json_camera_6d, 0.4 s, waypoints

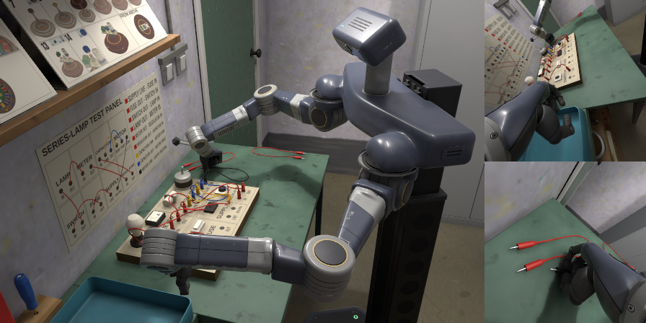R -135 37 1720, 5 87 50, 31 -49 82, 0, tips 16 37 105, 23 57 107, 6 43 69, -10 40 61, -21 40 56. L -128 281 962, 5 87 50, 4 50 -87, 10, tips 18 -30 106, 18 -65 108, 6 -44 75, -10 -40 66, -21 -39 59. Base. Camera 874, -5 -87 -50
{"right": {"position": [-0.135, 0.037, 1.720], "rotation": [-0.951, -0.111, 0.289, 0.305, -0.489, 0.817], "gripper": 0.000, "thumb": [0.016, 0.037, 0.105], "index": [0.023, 0.057, 0.107], "middle": [0.006, 0.043, 0.069], "ring": [-0.010, 0.040, 0.061], "little": [-0.021, 0.040, 0.056]}, "left": {"position": [-0.128, 0.281, 0.962], "rotation": [0.998, -0.063, 0.007, 0.037, 0.497, -0.867], "gripper": 0.010, "thumb": [0.018, -0.030, 0.106], "index": [0.018, -0.065, 0.108], "middle": [0.006, -0.044, 0.075], "ring": [-0.010, -0.040, 0.066], "little": [-0.021, -0.039, 0.059]}, "base": [0.000, 0.000, 0.000]}

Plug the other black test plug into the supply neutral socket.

{"right": {"position": [-0.136, 0.033, 1.718], "rotation": [-0.951, -0.109, 0.290, 0.306, -0.488, 0.818], "gripper": 0.000, "thumb": [0.020, 0.049, 0.099], "index": [0.021, 0.044, 0.100], "middle": [0.006, 0.043, 0.065], "ring": [-0.010, 0.040, 0.059], "little": [-0.021, 0.040, 0.053]}, "left": {"position": [-0.128, 0.281, 0.962], "rotation": [0.998, -0.062, 0.007, 0.037, 0.496, -0.867], "gripper": 0.010, "thumb": [0.018, -0.030, 0.106], "index": [0.018, -0.065, 0.108], "middle": [0.006, -0.043, 0.075], "ring": [-0.010, -0.040, 0.066], "little": [-0.021, -0.039, 0.059]}, "base": [0.000, 0.000, 0.000]}
